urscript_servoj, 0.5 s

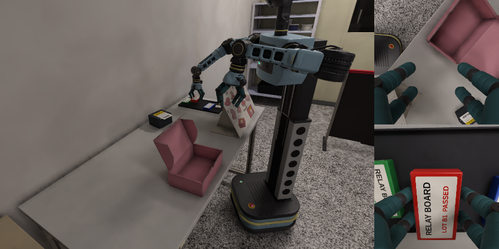R joints 74 70 -105 83 -92 59 50, 443 -453 876, 0 0 -100, -81 59 0, 51, tips 18 -34 131, 19 34 131, -19 33 131, -19 -34 131. L joints 136 82 -124 131 -87 87 54, 396 297 1145, 21 0 -98, 97 11 21, 52, tips 19 34 131, 19 -34 131, -19 -34 131, -19 34 131. Torso joints 806. Base. Camera 629 1121 1501, -5 -88 -48, -99 9 -5
servoj([1.2909, 1.2304, -1.8396, 1.4455, -1.6079, 1.0287, 0.8678]) # right
rq_move(138) # right
set_thumb([0.018, -0.034, 0.131]) # right
set_index([0.019, 0.034, 0.131]) # right
set_middle([-0.019, 0.033, 0.131]) # right
set_ring([-0.019, -0.034, 0.131]) # right
servoj([2.3801, 1.4282, -2.1640, 2.2932, -1.5125, 1.5189, 0.9480]) # left
rq_move(135) # left
set_thumb([0.019, 0.034, 0.131]) # left
set_index([0.019, -0.034, 0.131]) # left
set_middle([-0.019, -0.034, 0.131]) # left
set_ring([-0.019, 0.034, 0.131]) # left
set_torso([0.806])
set_base([0.000, 0.000, 0.0000])

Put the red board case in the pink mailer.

servoj([1.5161, 1.3901, -1.6797, 1.8815, -1.6270, 1.4152, 0.7578]) # right
rq_move(172) # right
set_thumb([0.018, -0.026, 0.130]) # right
set_index([0.019, 0.021, 0.129]) # right
set_middle([-0.019, 0.021, 0.129]) # right
set_ring([-0.019, -0.022, 0.129]) # right
servoj([2.3795, 1.4270, -2.1643, 2.2915, -1.5125, 1.5178, 0.9474]) # left
set_thumb([0.019, 0.035, 0.131]) # left
set_index([0.019, -0.035, 0.131]) # left
set_ring([-0.019, 0.035, 0.131]) # left
set_base([0.000, 0.000, 0.0001])
